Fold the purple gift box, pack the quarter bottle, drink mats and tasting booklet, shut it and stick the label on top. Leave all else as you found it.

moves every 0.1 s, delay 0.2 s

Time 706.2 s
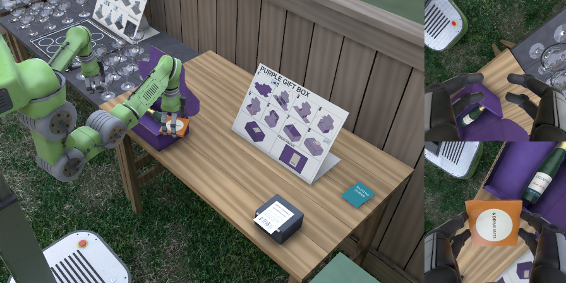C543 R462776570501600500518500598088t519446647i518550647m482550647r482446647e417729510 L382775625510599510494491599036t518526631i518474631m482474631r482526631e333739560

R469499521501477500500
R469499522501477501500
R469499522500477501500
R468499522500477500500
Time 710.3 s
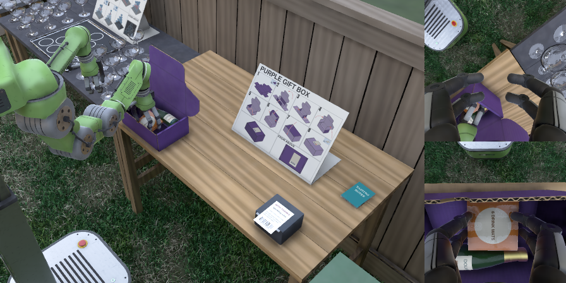C543 R431803604500600500430500572066t519453647i518534642m482554647r482439647e409738530 L382774625510599510494491599036t518526631i518474631m482474631r482526631e334739560

Rt500496499i500517498m500500499r500503500
Rt500504500i500497500m500499500r500504500
Rt500507501i500490502r500504500
Ri500491502r500502500
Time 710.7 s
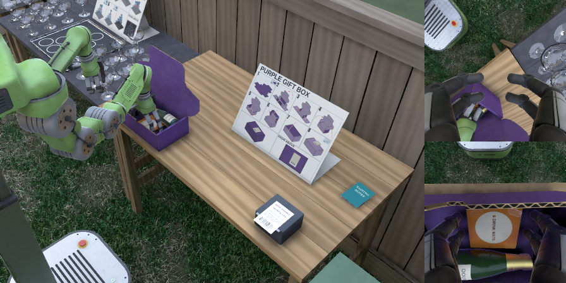C543 R431807603499600500430500572122t518433646i518571645m482561647r482433647e409740529 L383775626510599510494491599036t518526631i518474631m482474631r482526631e334739560

Ri500495501r500502500
Rr500502500
Rr500503500
Rr500503500
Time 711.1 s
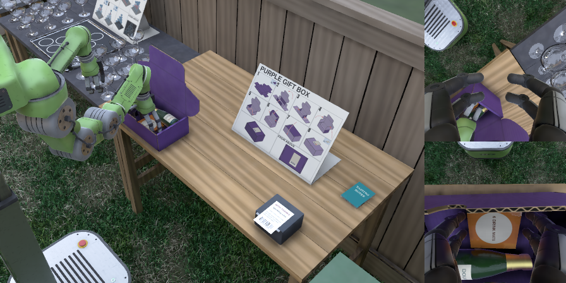C543 R431807603500600500430500572106t518440647i518561647m482560647r482436647e409740529 L382774625510599510494491599036t518526631i518474631m482474631r482526631e333739560

R500493499
R500481499
R500468499
R500459499e501489502
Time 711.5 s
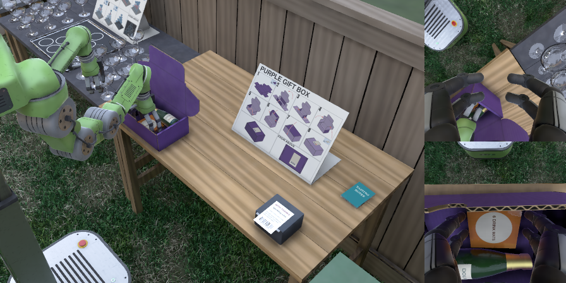C543 R431806603500600500430500572104t518440647i518560647m482560647r482439647e409740529 L382775625510599510494491599036t518526631i518474631m482474631r482526631e333739560

R498454497
R495453494
R489456488
R480461481
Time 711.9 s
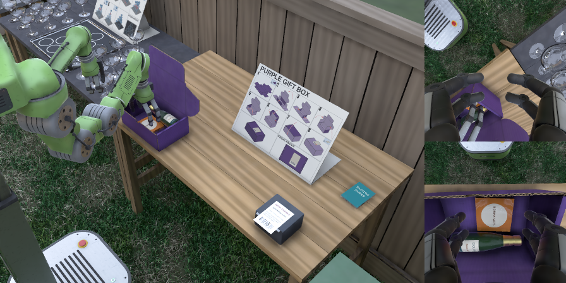C543 R431790603500600501430500572104t518440647i518560647m482560647r482440647e408736529 L382775625510599510494491599036t518526631i518474631m482474631r482526631e333739560

R481472481
R490486489
hold
hold
